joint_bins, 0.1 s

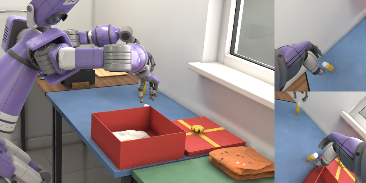R joints -32 118 57 122 67 -48 50, 508 -193 128, -1 0 -100, 94 34 -1, 48, tips 15 16 124, 23 78 125, 6 78 125, -10 40 66. L joints 109 37 -67 72 62 -66 22, 696 191 132, 0 0 -100, -98 21 0, 48, tips 14 -15 124, 24 -78 125, 6 -78 125, -10 -40 66. Torso joints 350. Base. Camera -369 -1756 753, 44 84 -32, 89 -45 6

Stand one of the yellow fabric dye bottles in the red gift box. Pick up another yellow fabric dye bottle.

124 128 130 128 125 128 129 127 128 128 128 128 128 128 128 128 128 128 128 128 127 128 128 127 127 130 128 128 128 128 128 128 128 128 128 128 128 128 128 128 127 128 128 128
